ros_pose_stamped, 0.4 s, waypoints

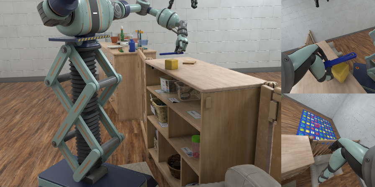R 568 47 1175, 0 0 -100, 100 0 0, 96, tips 15 -12 123, 21 106 124, 4 106 125, -13 107 122. L 386 434 903, -16 -35 -92, -65 74 -17, 13, tips 18 -28 106, 17 -66 109, 6 -45 62, -10 -44 55. Camera 1054 -1187 1146, -48 83 -27, 87 49 -3
right_pose: {position: {x: 0.5675, y: 0.0471, z: 1.1750}, orientation: {x: 0.707, y: 0.707, z: 0.000, w: 0.001}}
right_gripper: {position: 0.0960}
right_thumb: {thumb_x: 0.0149, thumb_y: -0.0120, thumb_z: 0.1231}
right_index: {index_x: 0.0211, index_y: 0.1056, index_z: 0.1242}
right_middle: {middle_x: 0.0039, middle_y: 0.1063, middle_z: 0.1253}
right_ring: {ring_x: -0.0126, ring_y: 0.1067, ring_z: 0.1216}
left_pose: {position: {x: 0.3857, y: 0.4339, z: 0.9030}, orientation: {x: 0.329, y: -0.924, z: 0.139, w: 0.136}}
left_gripper: {position: 0.0131}
left_thumb: {thumb_x: 0.0175, thumb_y: -0.0276, thumb_z: 0.1064}
left_index: {index_x: 0.0173, index_y: -0.0662, index_z: 0.1087}
left_middle: {middle_x: 0.0063, middle_y: -0.0450, middle_z: 0.0620}
left_ring: {ring_x: -0.0099, ring_y: -0.0438, ring_z: 0.0552}

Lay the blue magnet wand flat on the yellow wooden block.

right_pose: {position: {x: 0.5676, y: 0.0471, z: 1.1750}, orientation: {x: 0.707, y: 0.707, z: 0.000, w: 0.001}}
left_pose: {position: {x: 0.3823, y: 0.4229, z: 0.8762}, orientation: {x: 0.333, y: -0.922, z: 0.144, w: 0.132}}
left_gripper: {position: 0.0000}
left_thumb: {thumb_x: 0.0182, thumb_y: -0.0357, thumb_z: 0.1023}
left_index: {index_x: 0.0186, index_y: -0.0581, index_z: 0.1057}
left_middle: {middle_x: 0.0063, middle_y: -0.0451, middle_z: 0.0619}
left_ring: {ring_x: -0.0099, ring_y: -0.0438, ring_z: 0.0551}
